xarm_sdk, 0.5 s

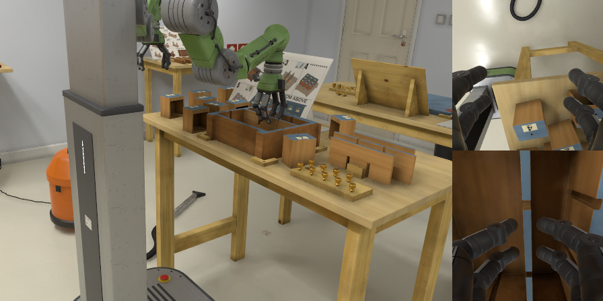R 411 -103 83, -1 0 -100, 100 0 -1, 19, tips 18 -17 146, 18 18 147, -18 17 146, -18 -18 147. L 325 514 175, 0 0 -100, 99 -14 0, 87, tips 18 52 146, 18 -52 147, -18 -52 147, -18 52 147. Base. Camera -562 -1093 435, 59 74 -32, 79 -62 4
right.set_servo_cartesian([411.3, -103.3, 82.7, -179.5, -0.1, 89.9])
right.set_gripper_position(130)
right.move_thumb(18.4, -17.4, 146.3)
right.move_index(18.4, 17.9, 146.7)
right.move_middle(-18.4, 17.4, 146.4)
right.move_ring(-18.4, -17.7, 146.7)
left.set_servo_cartesian([324.5, 513.6, 174.9, 180.0, 0.2, 82.0])
left.set_gripper_position(589)
left.move_thumb(18.4, 51.6, 146.5)
left.move_index(18.4, -51.8, 146.8)
left.move_middle(-18.4, -51.8, 146.8)
left.move_ring(-18.4, 51.8, 146.8)
base.move(0.0, 0.0, 0.0)

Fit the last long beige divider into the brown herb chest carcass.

right.set_servo_cartesian([435.3, -126.9, 139.0, -179.5, -0.1, 89.9])
right.set_gripper_position(170)
right.move_thumb(18.4, -20.4, 146.3)
right.move_index(18.4, 20.9, 146.7)
right.move_middle(-18.4, 20.4, 146.4)
right.move_ring(-18.4, -20.7, 146.7)
left.set_servo_cartesian([324.5, 513.5, 175.0, 180.0, 0.1, 82.0])
left.set_gripper_position(586)
left.move_thumb(18.4, 51.8, 146.5)
left.move_index(18.4, -51.1, 146.0)
left.move_middle(-18.4, -51.1, 146.0)
left.move_ring(-18.4, 51.1, 146.0)
base.move(0.1, 0.1, 0.0)
